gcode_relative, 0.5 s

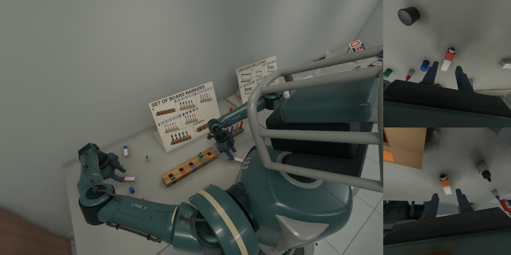R 328 -158 53, -46 -35 -82, 59 -81 1, 42. L 526 386 53, -18 -32 -93, 87 -49 0, 42. Base. Camera -17 331 811, 59 -38 -71, -54 -84 0

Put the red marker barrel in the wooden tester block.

T1 G91 G1 X0.4 Y-0.7 Z-29.8 A0.3 B-0.3 C0.5 S13.1
